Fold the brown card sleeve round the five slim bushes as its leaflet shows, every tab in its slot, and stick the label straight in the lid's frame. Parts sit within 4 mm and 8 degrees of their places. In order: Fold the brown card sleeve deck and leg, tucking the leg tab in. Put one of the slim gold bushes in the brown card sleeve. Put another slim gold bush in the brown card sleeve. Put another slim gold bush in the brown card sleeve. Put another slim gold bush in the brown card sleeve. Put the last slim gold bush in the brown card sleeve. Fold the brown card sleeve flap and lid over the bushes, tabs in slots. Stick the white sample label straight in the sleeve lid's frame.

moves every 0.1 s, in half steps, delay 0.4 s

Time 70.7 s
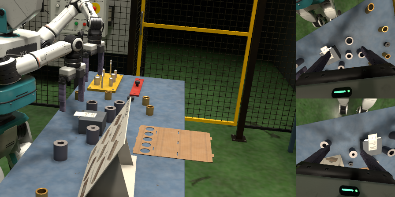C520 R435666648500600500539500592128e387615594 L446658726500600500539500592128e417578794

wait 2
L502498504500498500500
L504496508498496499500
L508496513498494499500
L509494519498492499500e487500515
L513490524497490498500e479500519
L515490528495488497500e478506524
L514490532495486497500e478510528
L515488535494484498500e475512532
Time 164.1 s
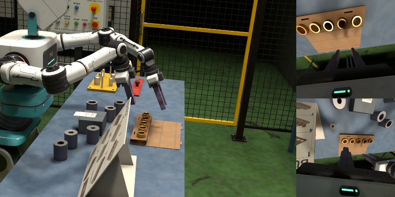C520 R501661658531592526511470595000e432617585 L538681707545589496508500600047e458613764

R532500520507502490500 L544566497
R516498511 L531548497
R507498505 L517532497
R502500501501500498500 L510518497
R500500500
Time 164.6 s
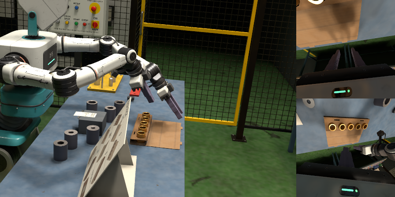C520 R520661670545582536509456589000e439622593 L559695712561579494509500600047e459624762

hold
hold
hold
hold
L500510500
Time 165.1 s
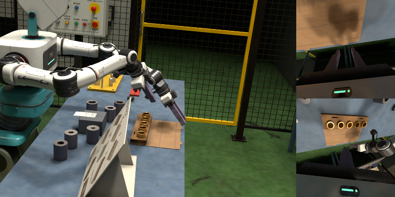C520 R521661671546581537508455589000e439622593 L563701711561579494509500600047e460632755

L500518500501500498500
L500526500
L500526500
L500524500
L500516500
hold
L498502499
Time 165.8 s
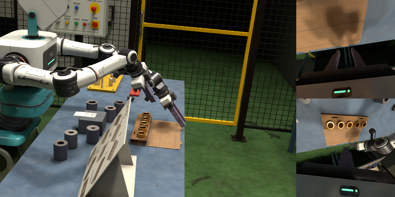C520 R521661671546581537508455589000e439622593 L563705712562579494509500600047e459634755

hold
hold
hold
hold
L500502500
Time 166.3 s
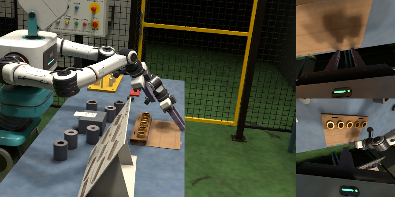C520 R521661671546581537508455589000e439622593 L563708712562578494509500600047e459636754

hold
hold
L500502500500500500472
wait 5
L500496500
L499484502e504482501
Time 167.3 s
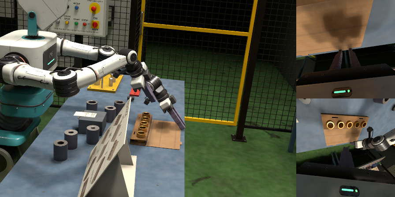C520 R521661671546581537508455589000e439622593 L562708711562578494509500600028e459636754

L493460503
L486434502
L476422503
L467418501
L463430501
L467448501
L478472500e497474515
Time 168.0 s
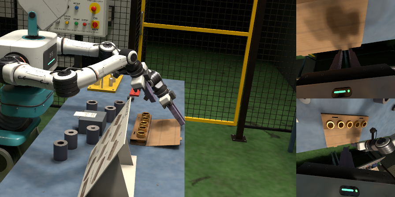C520 R521661671546581537508455589000e439622593 L561700712562578494509500600028e460629758

L491488499499500502490e499484502
hold
hold
L500498497500500500500
hold
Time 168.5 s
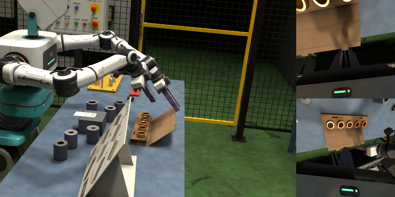C520 R521661671546581537508455589000e439622593 L553685713562578495509500600027e458618767

hold
L501500498500500500515
hold
hold
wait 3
L502502501
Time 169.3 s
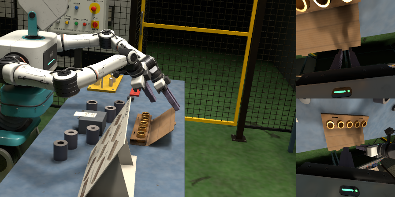C520 R521661671546581537508455589000e439622593 L553685713562579495509500600027e458617767

L507506500
L516510499
L524512497
L524512497
L516510499
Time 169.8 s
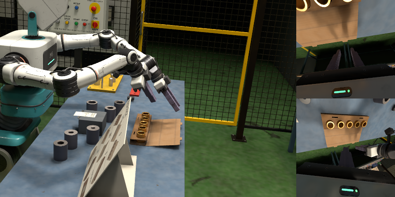C520 R521661671546581537508455589000e439622593 L553684712562579495509500600042e458617767

L508504499
L504500501
hold
hold
L503512500
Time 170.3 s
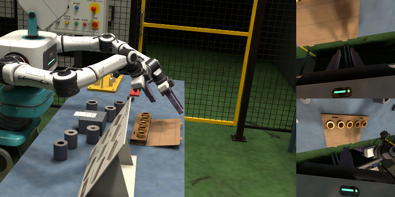C520 R521661671546581537508455589000e439622593 L558687712561579495509500600042e459621762

L507526500
L514548500
L520562499500498500500
L517566500
L516556499
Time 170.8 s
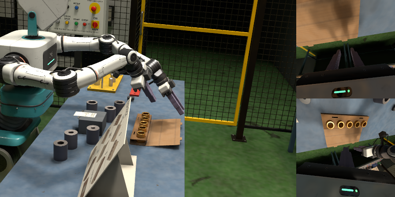C520 R521661671546581537508455589000e439622593 L559689712562579495509500600042e459622761

L510538500
L504524501
hold
hold
L500500500
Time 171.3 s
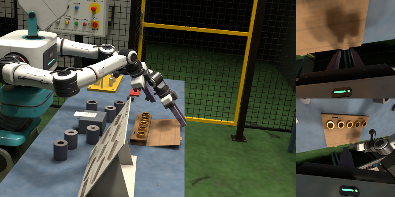C520 R521661671546581537508455589000e439622593 L564704712561579495508500600042e459633753

hold
L500500500500500500477
hold
hold
hold
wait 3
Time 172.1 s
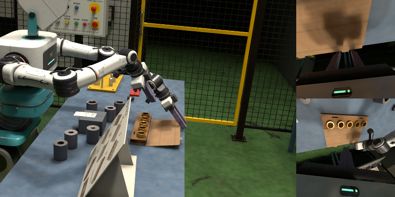C520 R521661671546581537508455589000e439622593 L564706712562579495508500600042e459636752

L497490500
L493476503e503474517
L484456501
L476438503500500500500
L463432504500500500500
R502500501 L453432504500500500500
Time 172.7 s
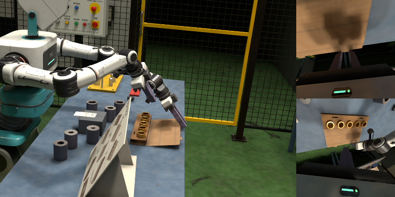C520 R521661671546581537508455589000e439622593 L564706712562578495508500600028e459635752

R508502506 L444438503500500500500e488438552
R517504514 L438444501500500500500
R532508525 L432456503500500500500
R548512533 L429466504
R551516536 L433478502499502502500
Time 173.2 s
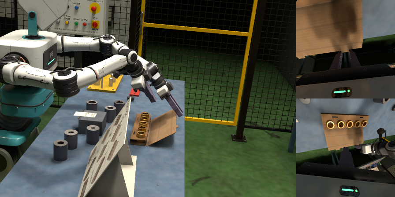C520 R522661671546581537508455589000e439622593 L557690713563577496508499600028e459622765

R545522534 L443490501
R526536523 L458498500e490484518
R506548512 L473504500
R496552502 L486508500500500503500
R493546500500498500500 L496508499500500503490
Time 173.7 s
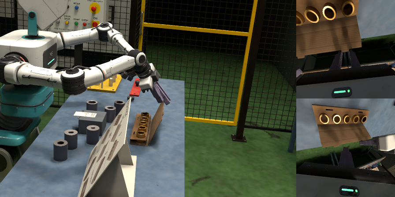C520 R531664678545581537508455589000e445623604 L540677714565576495508500600027e454609778

R493534500
R494520501
R497510500
hold
hold
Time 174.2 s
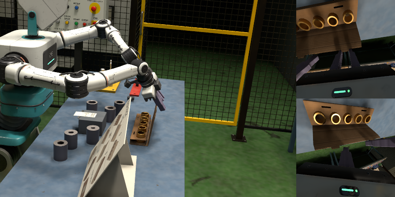C520 R533676682545581537507455589000e447629607 L533676714565576495508500600027e452607781

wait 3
L498510499500500503540
L498510499500500503540
L498510499500500503540
L498510499500500503540
L499506494500502500540
L497508493500502500535
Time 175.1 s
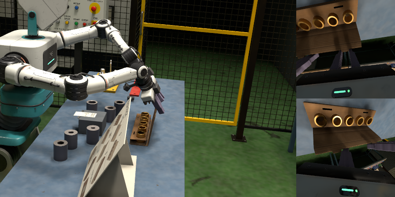C520 R532678682545581537507455589000e446630606 L533676714565576495508500600026e453607781

hold
hold
hold
hold
hold
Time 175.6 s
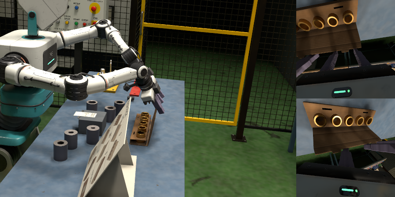C520 R532678682545581537507455589000e446630606 L533676714565576495508500600066e452607781

hold
L501502498
L501490498
R493500500 L500472500500498503500
R480498501 L494452505499496504500
R464500502 L480452515495488511500
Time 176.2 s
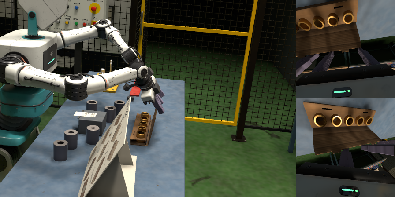C520 R532678682545581537507455589000e446630606 L533676714565576495508500600100e452607781

R451502504 L462472530488478521500
R442508506 L451488539483466527500e485484521
R441512505 L446496543480458532500e485488521
R443520504 L451502539479454534500e491496516
R451528504 L461508531478450531500e498502506
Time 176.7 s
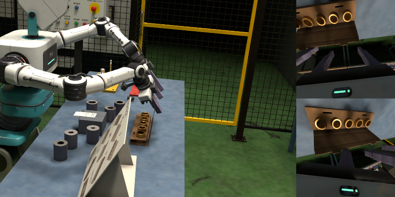C520 R528678682546581537507455589000e445630604 L531667716562579496503502600101e451603782

R462540505 L471514521481448528500
R473552503 L478516514483446527500
R482564502500500503500 L485518507484446526500
R490564500 L490520503484446523500
R496556499 L493522503484444523500
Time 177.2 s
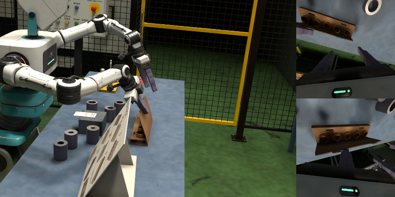C520 R514681683546581537507455589000e441631596 L518666726538592499462516591101e448601787

R502542497 L494524501486444524500e509510484
R507526497 L496528499487446522500
R507514497 L498530496486448520500
L496538495487454518500
L499544494490462515500
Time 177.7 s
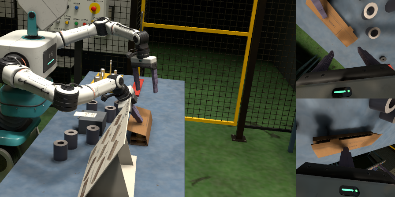C520 R509694684546580538507454589000e439637594 L514671728516599498419514557101e451605784

L499550492493474510500
L500556490497488505500
L501552491
L502536494
L501520496
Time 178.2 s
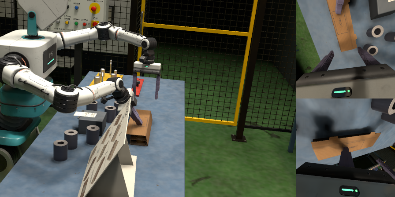C520 R509696684545580538507454589000e439638594 L512680727500599490401502513101e453611781

L501508498
hold
hold
hold
hold
